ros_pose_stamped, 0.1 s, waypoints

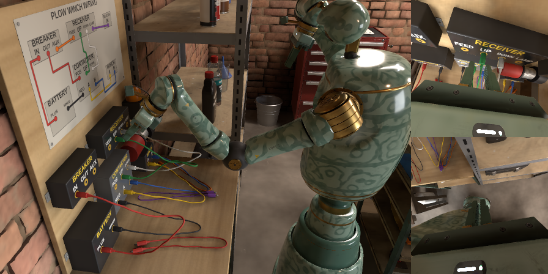R 264 -105 418, 32 12 -94, 35 -94 0, 6. L 640 407 296, 64 18 -74, 27 -96 0, 24. Base. Camera 64 1118 794, 35 -79 -50, -92 -40 0
right_pose: {position: {x: 0.2638, y: -0.1053, z: 0.4180}, orientation: {x: -0.969, y: -0.173, z: -0.172, w: 0.031}}
right_gripper: {position: 0.0061}
left_pose: {position: {x: 0.6403, y: 0.4065, z: 0.2965}, orientation: {x: -0.925, y: -0.128, z: -0.355, w: 0.047}}
left_gripper: {position: 0.0236}
base: {forward: 0.0000, left: 0.0000, turn_left: 0.000}

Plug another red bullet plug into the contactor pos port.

right_pose: {position: {x: 0.2641, y: -0.1055, z: 0.4179}, orientation: {x: -0.970, y: -0.170, z: -0.168, w: 0.032}}
right_gripper: {position: 0.0081}
left_pose: {position: {x: 0.6263, y: 0.4152, z: 0.3004}, orientation: {x: -0.924, y: -0.124, z: -0.359, w: 0.047}}
base: {forward: -0.0002, left: -0.0001, turn_left: 0.000}
